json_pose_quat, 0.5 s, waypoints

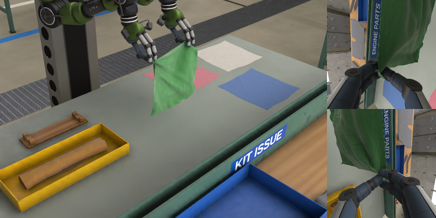R 569 -102 1101, 75 1 -66, 66 2 75, 0, tips 0 -5 144, 12 3 146, -12 2 146. L 566 100 1101, 75 2 -66, -66 -1 -75, 0, tips 0 3 145, 12 -2 147, -12 -4 148. Base. Camera 1497 -982 1724, -59 60 -54, 71 71 2
{"right": {"position": [0.569, -0.102, 1.101], "rotation": [0.291, 0.636, 0.651, 0.295], "gripper": 0.000, "thumb": [0.000, -0.005, 0.144], "index": [0.012, 0.003, 0.146], "middle": [-0.012, 0.002, 0.146]}, "left": {"position": [0.566, 0.100, 1.101], "rotation": [0.296, -0.650, 0.637, -0.289], "gripper": 0.000, "thumb": [0.000, 0.003, 0.145], "index": [0.012, -0.002, 0.147], "middle": [-0.012, -0.004, 0.148]}, "base": [0.000, 0.000, 0.000]}

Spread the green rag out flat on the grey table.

{"right": {"position": [0.565, -0.105, 1.057], "rotation": [0.256, 0.650, 0.665, 0.264], "thumb": [0.000, 0.025, 0.124], "index": [0.012, -0.020, 0.132], "middle": [-0.012, -0.022, 0.131]}, "left": {"position": [0.562, 0.101, 1.058], "rotation": [0.262, -0.665, 0.652, -0.254], "thumb": [0.000, -0.028, 0.122], "index": [0.012, 0.024, 0.130], "middle": [-0.012, 0.025, 0.130]}, "base": [0.001, 0.000, 0.000]}
